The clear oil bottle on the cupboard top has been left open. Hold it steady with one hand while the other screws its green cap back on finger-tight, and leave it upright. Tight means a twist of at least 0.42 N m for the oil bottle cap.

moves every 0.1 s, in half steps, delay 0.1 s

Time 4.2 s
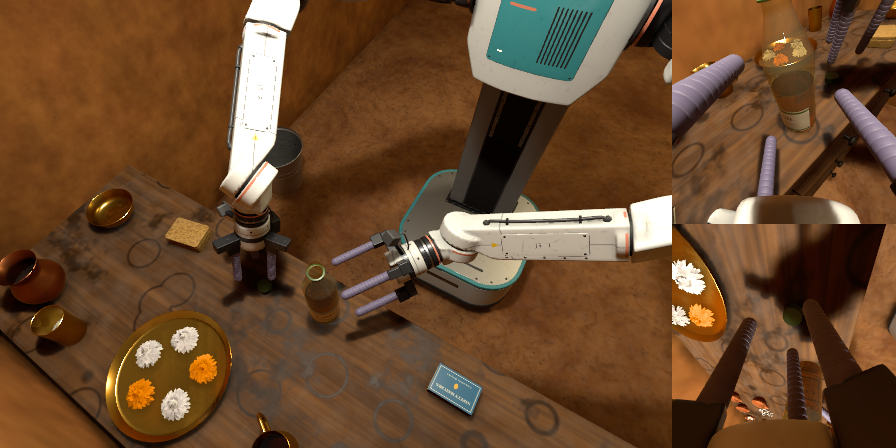C557 R442691341487598484486515598064e474590437 L487682324408521467466500594116e632627331

R512532498523500482500 L456514485
R511532500519500486500 L462510488
R510536498509498493500 L467508490
R505536498 L475504493
R502526501 L482502497
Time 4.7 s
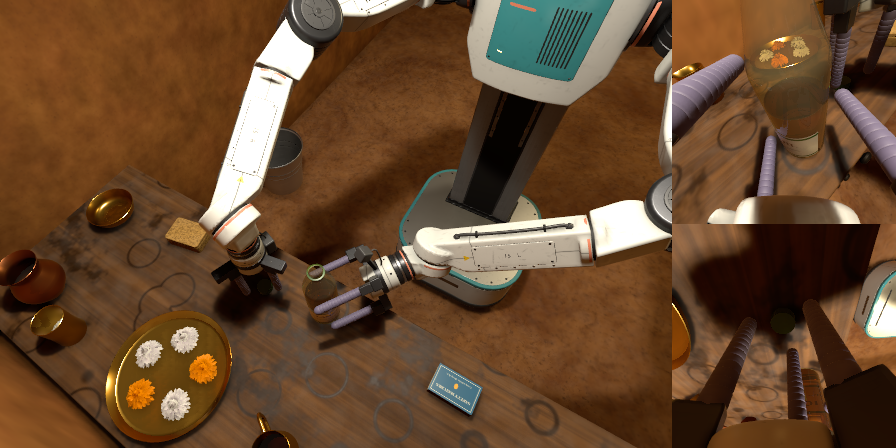C557 R444701340500600500486500599064e481602425 L475686320408521467466500594116e622631335

R502514501 L489500500
L497500501
hold
hold
R503498503500502500460 L502496501500500500460
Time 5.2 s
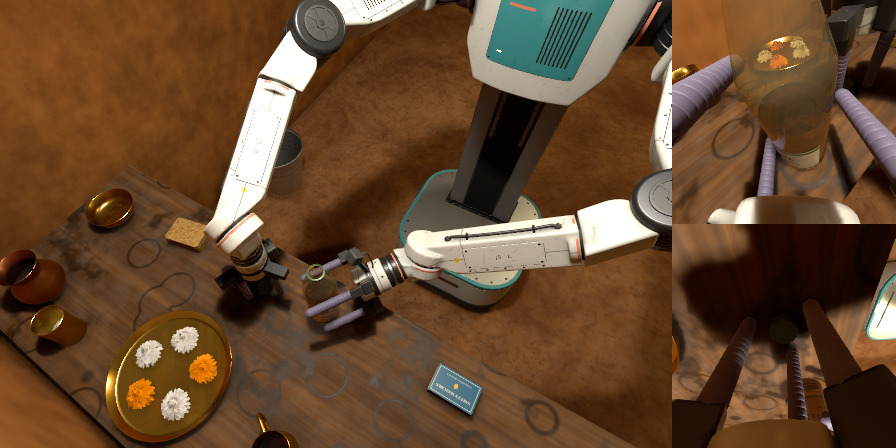C557 R444705339500600500486500599064e481604424 L473687320408521467466500594116e621632336

L502496501500500500460
R503498503500500500500 L502498501500500500460
hold
hold
hold
